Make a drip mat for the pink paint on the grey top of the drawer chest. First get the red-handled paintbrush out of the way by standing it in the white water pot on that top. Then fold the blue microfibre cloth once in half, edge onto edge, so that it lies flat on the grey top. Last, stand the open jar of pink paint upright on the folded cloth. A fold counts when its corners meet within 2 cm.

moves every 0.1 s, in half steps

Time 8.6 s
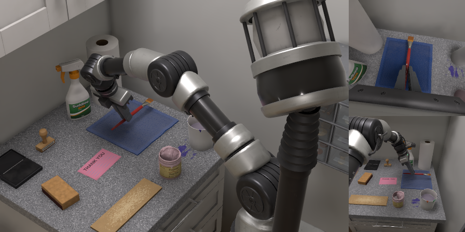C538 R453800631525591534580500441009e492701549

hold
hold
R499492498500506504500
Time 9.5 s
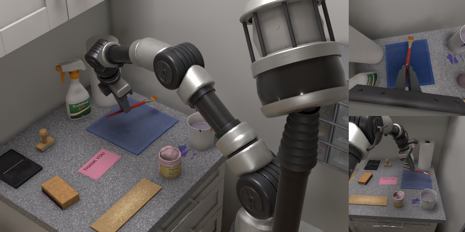C538 R453789631517593531559516421009e497693547

R515418505507562541500
R524420508506562539500
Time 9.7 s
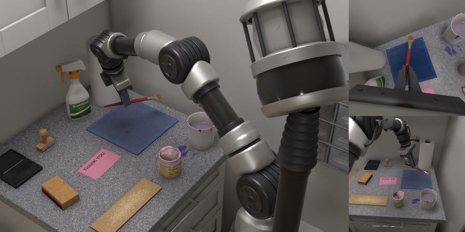C538 R454782631512594531541524412009e500688546

R531424511507562541500
R538428511506562539500
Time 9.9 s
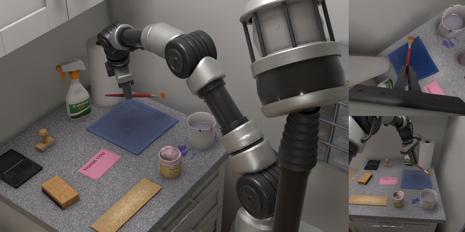C538 R456776632506595531522529407009e504683544

R543434511507562541500
R551442510506562539500
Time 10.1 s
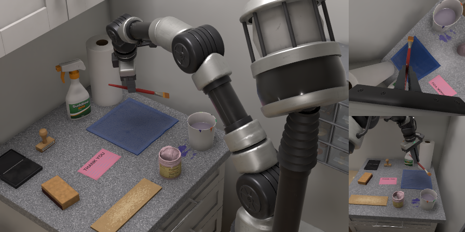C538 R459770633501595533502533406009e508678541

R559448510507562541500
R566456507506562539500
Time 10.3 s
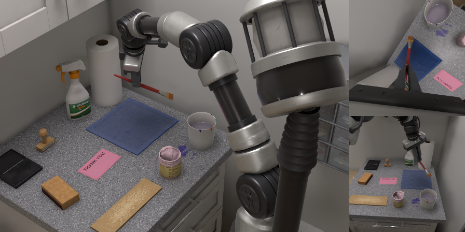C538 R464766634496594535482534408009e513673538

R573462506507562541500
R578468502508562538500
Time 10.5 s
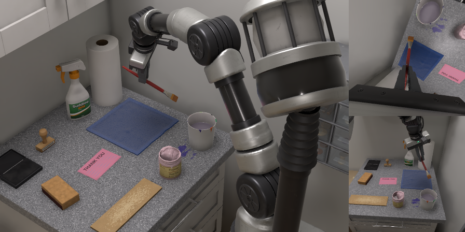C538 R469762634492592538462532413009e517669535

R585472500508562538500
R588476493508562538500
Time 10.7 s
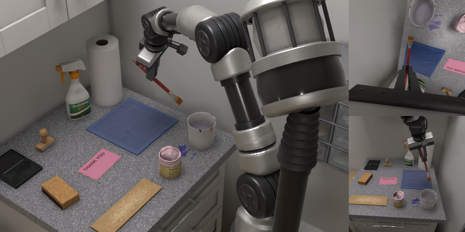C538 R474760634490591541448530420009e521665531

R595478489507562541500
R599480484507562541500
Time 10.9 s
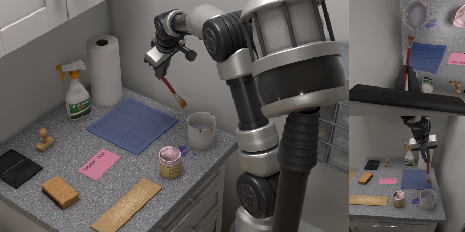C538 R482759634487588545432525431009e525661526

R603482479507562541500
R608486471506562539500
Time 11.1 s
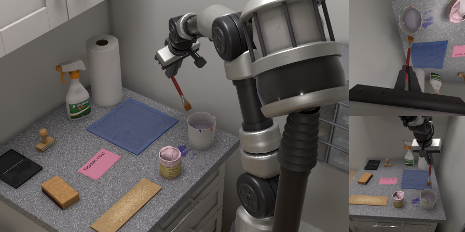C538 R492756632485585551415516449009e529658521

R607490467506560539500
R600496464506556534500
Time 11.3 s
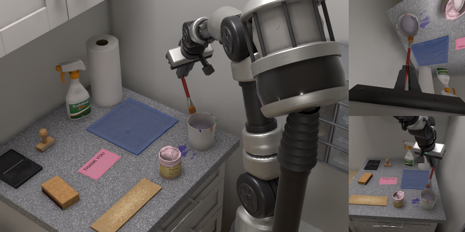C538 R501755629485582555407506465009e533655515

R590498466505550530500
R568500473505538523500
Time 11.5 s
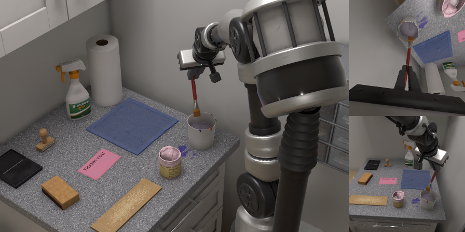C538 R509755626486580559402498479009e537654511

R546500480504526517500
R526500488
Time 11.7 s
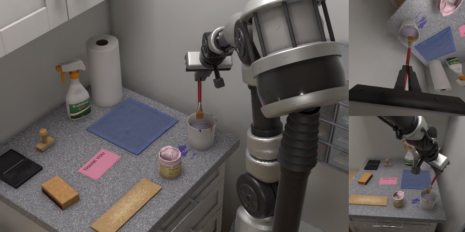C538 R513755624487578561401492488009e539653508

hold
hold
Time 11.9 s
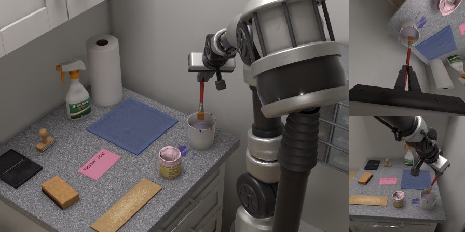C538 R515755623487578562401491490009e539652507

hold
R500500500500500500500
hold
R500508500
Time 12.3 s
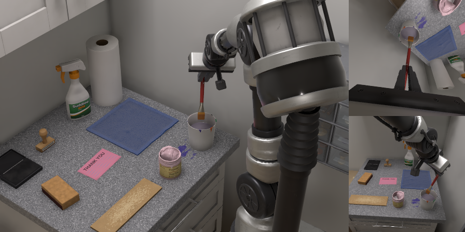C538 R515755623487578562401491491009e539652507

R500518500
R501540497
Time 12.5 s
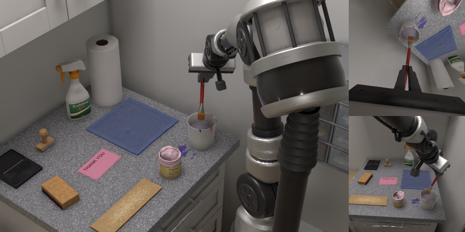C538 R515756623487578562401491491009e539653507

R500564496
R497584492
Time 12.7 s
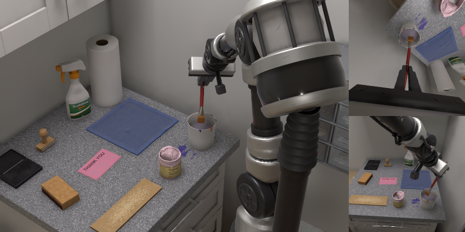C538 R515759623487578562401491491009e538653510

R497596492
R497594492500502500500
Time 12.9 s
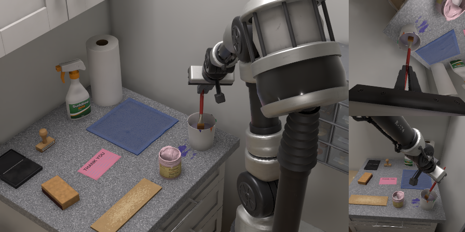C538 R514768622487578562401491491009e537654514

R500584496
R500566496
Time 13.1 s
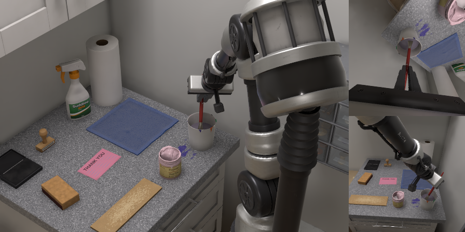C538 R514776622487578562401491491009e536656519

R499546498
R499528498500500500531
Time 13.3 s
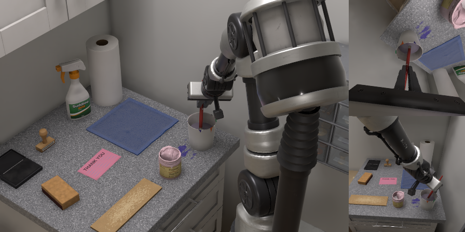C538 R514780622487578562401491491009e536657522

R500514500
hold
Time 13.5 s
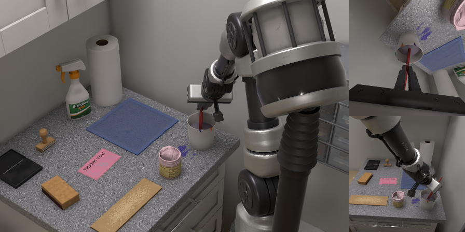C538 R514782622488578562401491492009e536658524

hold
hold
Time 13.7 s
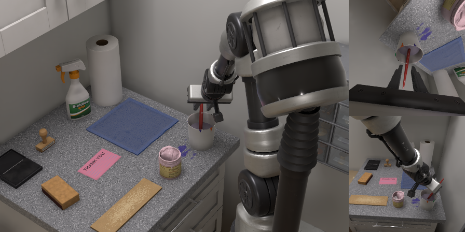C538 R514782622488578562401491492030e536658524

hold
hold
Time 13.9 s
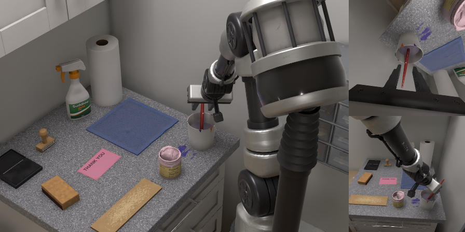C538 R514782622488578562401491492040e536658524

hold
R501476483500498500500
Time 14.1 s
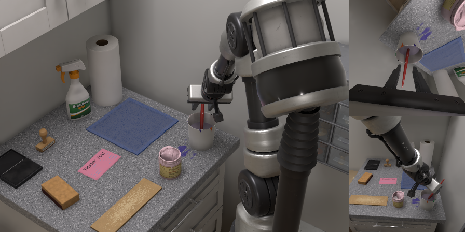C538 R514782622488578562401491492040e536658524

R498454468497496499500
R482448469491484494500
